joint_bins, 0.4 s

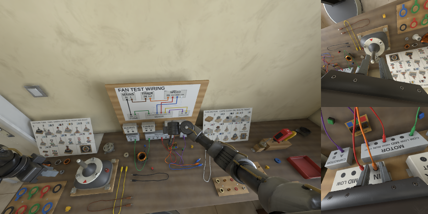R joints 37 14 -47 83 -41 -70 87, 621 -110 179, 54 1 -84, -1 100 0, 28. L joints 110 89 -114 138 -76 -7 110, 326 449 352, 17 -10 -98, 47 88 -1, 28. Torso joints 921. Base. Camera 134 -6 864, 74 -6 -67, -7 -100 0

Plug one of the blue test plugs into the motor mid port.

111 139 136 174 123 104 142 0 128 128 128 129 128 128 129 64 128 128 128 128
